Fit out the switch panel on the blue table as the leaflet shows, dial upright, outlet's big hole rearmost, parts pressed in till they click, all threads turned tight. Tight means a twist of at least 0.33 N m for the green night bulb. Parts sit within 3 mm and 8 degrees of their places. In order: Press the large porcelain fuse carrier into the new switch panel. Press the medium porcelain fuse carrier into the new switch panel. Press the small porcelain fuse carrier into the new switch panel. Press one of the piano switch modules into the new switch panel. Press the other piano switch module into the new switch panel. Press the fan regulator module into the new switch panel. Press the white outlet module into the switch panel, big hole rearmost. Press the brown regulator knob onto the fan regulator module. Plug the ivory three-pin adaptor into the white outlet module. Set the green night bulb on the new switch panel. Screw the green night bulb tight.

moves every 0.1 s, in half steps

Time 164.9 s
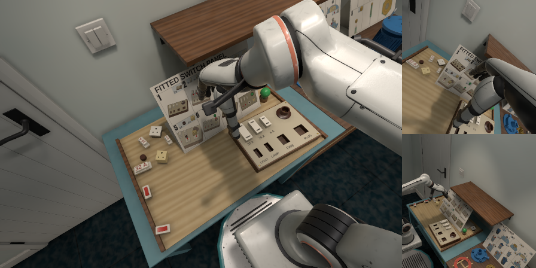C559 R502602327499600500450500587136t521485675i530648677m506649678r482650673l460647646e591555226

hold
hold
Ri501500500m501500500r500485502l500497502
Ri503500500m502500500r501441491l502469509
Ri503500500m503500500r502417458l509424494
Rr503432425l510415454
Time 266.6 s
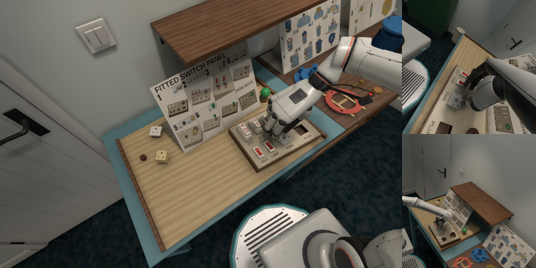C559 R556646336498600501407499464028t521542677i534591678m509592678r486557593l470556583e585550256

R399472493503530505500t500484500i500516500m500516500l500500502
R383472489503534505500i500512500
R378472488505536505500m500506500
R376476485506536508500
R377478482506536510500t500499500
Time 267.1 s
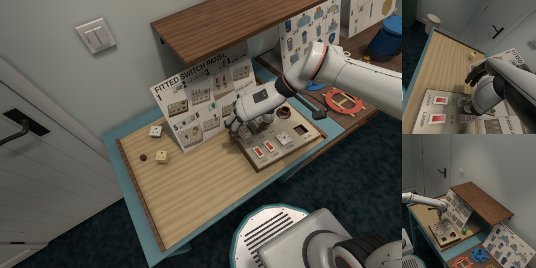C559 R524640334497600503400497496056t521528677i534605678m509606678r486557594l469556584e583548244

R375478481506538508500
R378480484508538508500
R379482482508540508500
R391488483506536508500
R403490486506532508500
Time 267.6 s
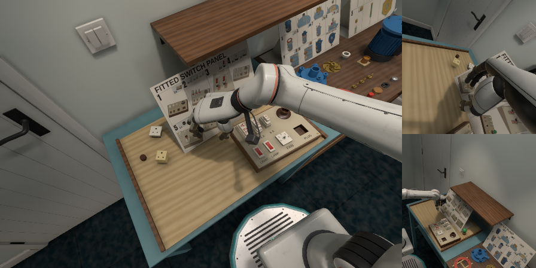C559 R492636330497600507405495530057t521527677i534606678m509606678r486557594l469556584e584547238

R411490487507530506500
R420492490507528506500
R428494491505526505500
R432496490505524503500
R432498492505524503500
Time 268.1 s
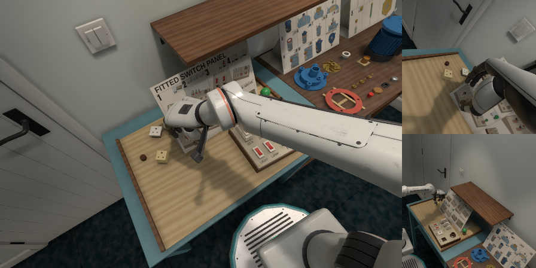C559 R473635328498599511415493552057t521527677i534606678m509606678r486557594l469556584e579547241

R433502495503524503500
R435506495501526502500
R435506495502528500500
R432510501502530500500
R420516508502538500500
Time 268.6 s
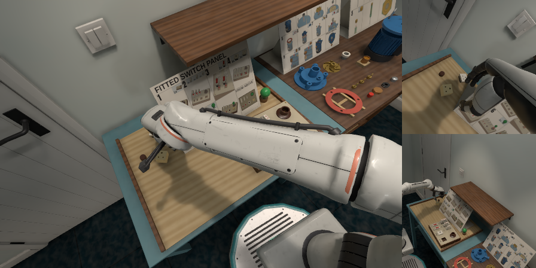C559 R453637328501599511434492575057t521527677i534606678m509606678r486557594l469556584e567550248

R414526515502546500500
R418534524502550500500
R426542536500554502500
R440548554497556503500
R456552566495554505500
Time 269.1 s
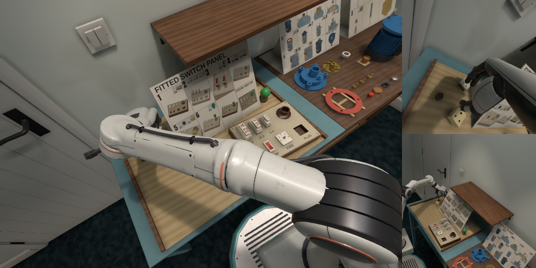C559 R434647336504600507473494596057t521527677i534606678m509606678r486557594l469556584e538564258

R476546568495546505500
R488536561497538505500
R494526544499528504500
R498518528501518502500
R500508516501510502500
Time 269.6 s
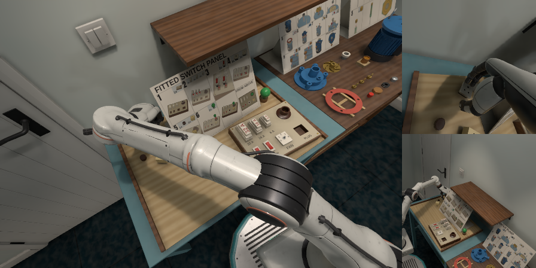C559 R430657350502600502507498600057t521527677i534606678m509606678r486557594l469556584e523580268

R502504511500506502500
hold
hold
hold
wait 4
R504496499
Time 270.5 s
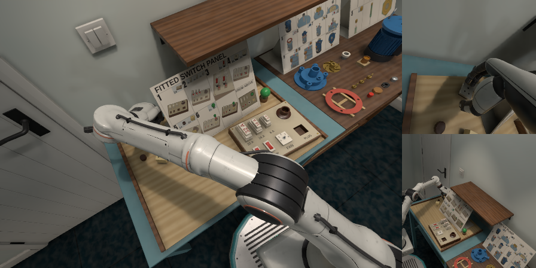C559 R430657351502600501509498600057t521527677i534606678m509606678r486557594l469556584e522582269

hold
hold
hold
R508504508
R514512518501500502500
R518520521
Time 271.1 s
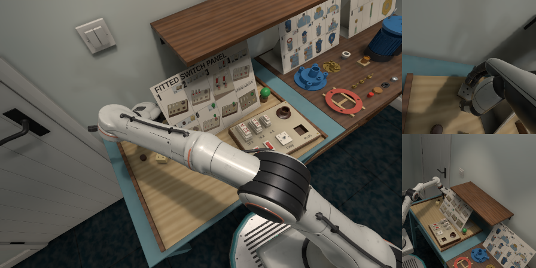C559 R431659354501600502509498600057t521527677i534606678m509606678r486557594l469556584e523581270

R515524516
R510520509
R505514503
hold
hold
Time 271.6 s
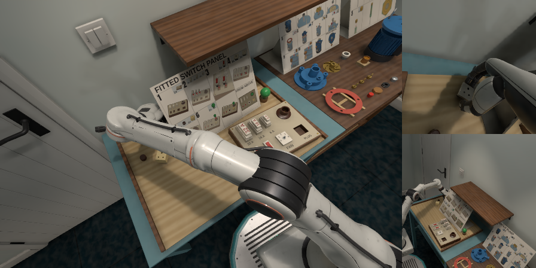C559 R433664356501600502509498600057t521527677i534606678m509606678r486557594l469556584e524581271

Rt500503500i500497500m500497500
Rt500505500i500495500m500495500
R502498499t500505500i500495500m500495500
Rt500504500i500495500m500495500
Rt500504500i500495500m500495500
Rt500499500i500499500m500499500
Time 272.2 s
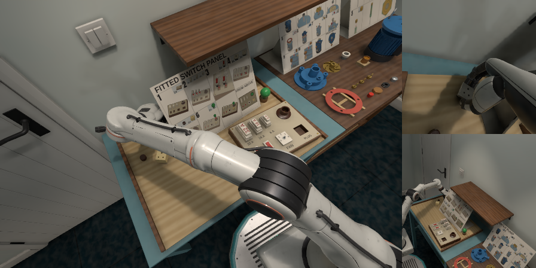C559 R433664355501600502509498600046t521532677i534600678m509600678r486557594l469556584e524581271

Rt501512498i499495499m500495498r500500498l501500499
Rt502525494i499489497m500490496r500500496l501501496
Rt503534490i498484496m499485495r500500496
Rm499485495r500500496l501501496
Rt503533490i498482495m499483494r500500496l501501497
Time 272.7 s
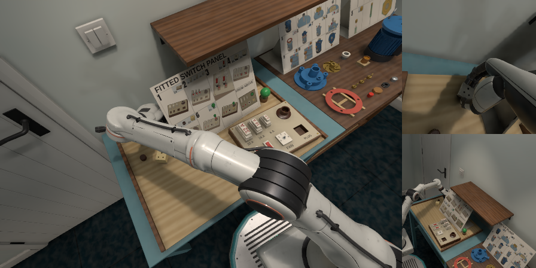C559 R433664355501600502509498600042t521535676i533598678m509598678r486557589l470557579e524581271

Rr500500496l500501497
Rr500501496l500501497
R502494499r499501496l500501497
R500484498
R497470497502500499500i498483496r499501496l500501497
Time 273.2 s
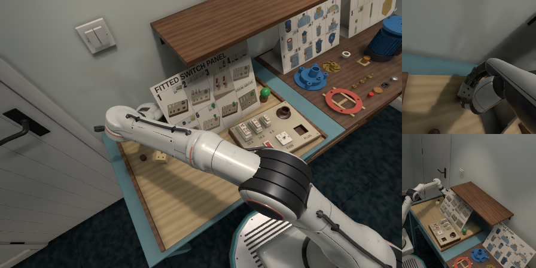C559 R433663355501600502509498600042t521535676i534598678m509598678r486558583l469559575e524581271

R489454487503502497500
R482444471505504495500
R489440442510506494500r500502499l500500499
R504440415511508496500
R530446400513508499500
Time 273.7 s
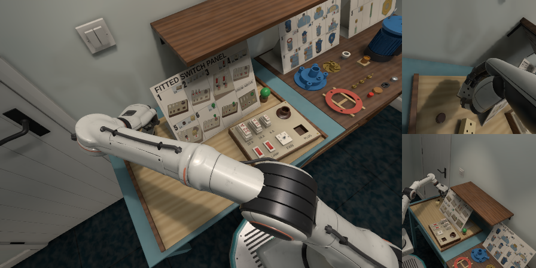C559 R431647341504599510514490599041t522535676i534598678m509598678r486560580l469559573e523578264

R558458403512508501500r500502499
R582468414510508502500
R596474430506506501500
R610484452504502501500
R618490470501500502500
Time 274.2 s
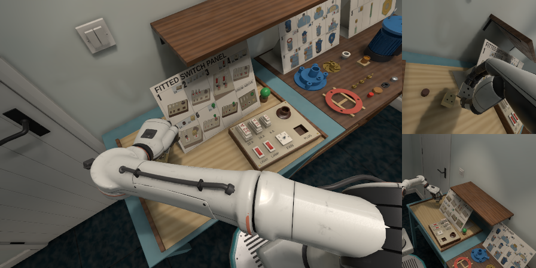C559 R454641323501598519518481597041t521535676i534598678m509598678r486561579l469559572e545558249

R624492486497498503500
R624494496496496501500
R627496503494494501500
R625498509491490502500
R622496514491488502500
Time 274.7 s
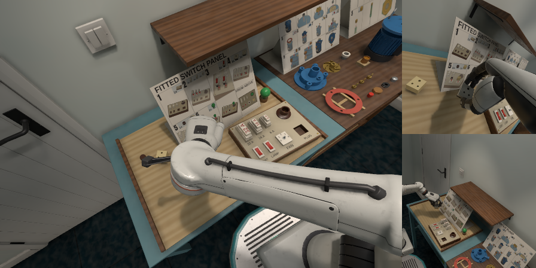C559 R487640323495599514511487598041t521535676i534598678m509598678r486561579l469559572e577548240

R623496517492486500500
R623494518490484500500
R619494520488482499500
R614496523488482499500
R608498523490484500500
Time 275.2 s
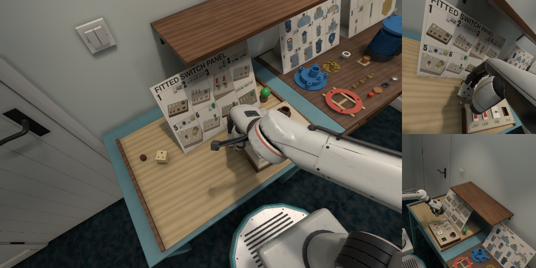C559 R519639327492600502494497600041t521535676i534598678m509598678r486561579l469559572e599549223

R597498523492484498500
R593500524492484498500
R587504524494486499500
R588506527494486499500
R588508527494484499500
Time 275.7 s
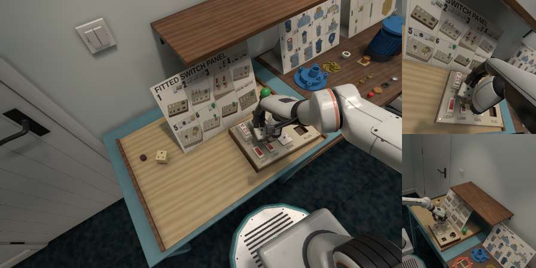C559 R544640334492600494479504598041t521535676i534598678m509598678r486561579l469559572e594551212

R590512529496484499500
R590514529496486499500
R594516530496486499500
R603520534496484499500
R606524537496482499500
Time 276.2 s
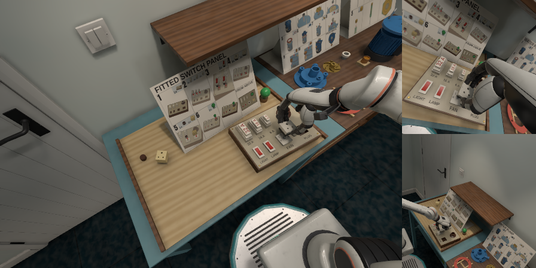C559 R566644341492599489466507594041t522535676i534598678m509598678r486561579l469559572e584549220

R597526533496484499500
R574524526498486500500
R552522516498490500500
R533520510499494498500
R514514503499496498500t502533490m500484495
